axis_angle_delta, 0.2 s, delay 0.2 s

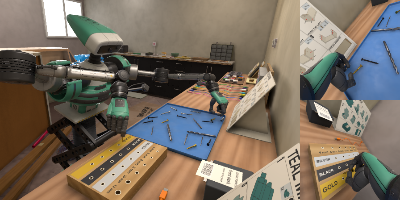R 491 -269 85, 1 -13 -99, 63 -77 10, 0, tips 18 36 106, 19 52 108, 6 44 66, -10 42 59, -22 41 53. L 730 277 27, -4 -5 -100, -89 45 1, 8, tips 17 -30 106, 18 -63 107, 6 -44 73, -10 -40 65, -21 -39 59. Base. Camera 862 -737 426, -46 83 -32, 87 49 4

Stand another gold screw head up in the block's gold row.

right position: -1.4 0.1 -0.9; rotation: 0.99 -0.13 0.02 0.4; gripper: 0.0; thumb: 0.0 0.3 -0.1; index: 0.0 -0.3 -0.2; middle: 0.0 0.0 0.0; ring: 0.0 -0.1 0.1; little: 0.0 0.0 0.0
left position: -0.5 -1.1 -2.7; rotation: -0.43 0.24 0.87 0.1; gripper: 0.4; thumb: 0.0 -0.2 0.0; index: 0.0 0.3 0.0; middle: 0.0 0.0 0.0; ring: 0.0 -0.1 -0.1; little: 0.0 -0.1 0.0
base: 0.0 0.0 0.0
